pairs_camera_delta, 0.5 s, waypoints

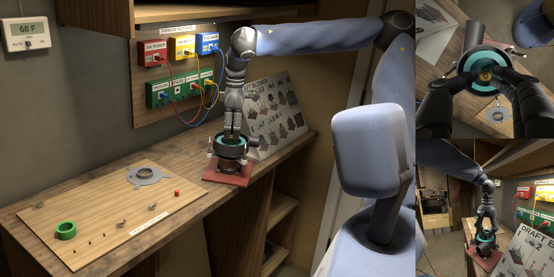R 83 -13 1236, -4 91 42, -8 41 -91, 24, tips 0 -24 176, 15 22 178, -15 23 178. Base. Camera 654, 4 -91 -42

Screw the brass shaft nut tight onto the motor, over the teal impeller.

position x=-2 y=+0 z=+0 rotation rx=+2.0 ry=-50.7 rz=-23.1 grip=+1 thumb thumb_x=+0 thumb_y=-1 thumb_z=+0 index index_x=+0 index_y=-1 index_z=+0 middle middle_x=+0 middle_y=+1 middle_z=+0 | base forward=+0 left=+0 turn_left=+0.0
